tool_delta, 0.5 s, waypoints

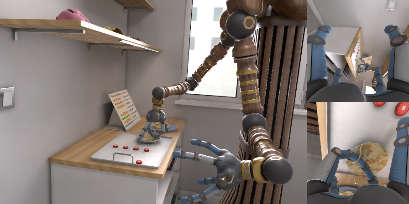R 29 463 1534, -5 100 4, -75 -6 65, 0, tips 0 -11 166, 136 0 166, 0 8 166, -136 0 166. L 152 369 842, -83 25 49, -51 -67 -53, 195, tips 0 110 179, 110 0 179, 0 -110 179, -110 0 179. Base. Camera 512, 1 16 99, 100 -5 0

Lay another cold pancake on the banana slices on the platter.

R500520438504500500500t500506496i492500505m500491494r508500505 L500500500500500500500m500500500 B500500500
